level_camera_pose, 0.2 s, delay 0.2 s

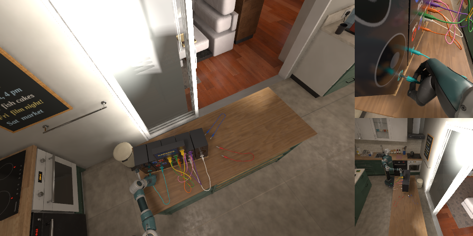R -403 1306 283, -31 88 35, 94 24 24, 2, tips 19 34 106, 18 57 108, 7 45 63, -10 44 55, -22 42 50. Base. Camera 2213, -12 84 53, 99 14 0
R399826321469588535594524524002t500500500i500500500m500500500r500500500l500500500 B500500500

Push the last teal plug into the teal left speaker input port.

R399826322469588535594524524000t500508497i502491495m500499500
